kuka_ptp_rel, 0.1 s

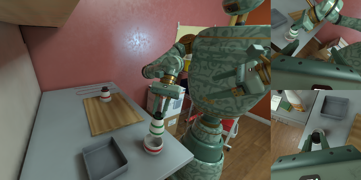R joints 57 23 -58 111 70 -109 -102, 514 -48 172, 52 22 -82, 38 -92 0, 27. L joints 55 50 -42 130 -104 74 -19, 372 68 295, 7 -83 -56, -92 -27 29, 110. Torso joints 382. Base. Camera 845 205 449, -58 -71 -41, -78 62 3

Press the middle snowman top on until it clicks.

R: PTP_REL {A1 -0.17, A2 -0.66, A3 -0.27, A4 -1.98, A5 -1.39, A6 1.85, A7 -1.57}
R: GRIP(16.0)
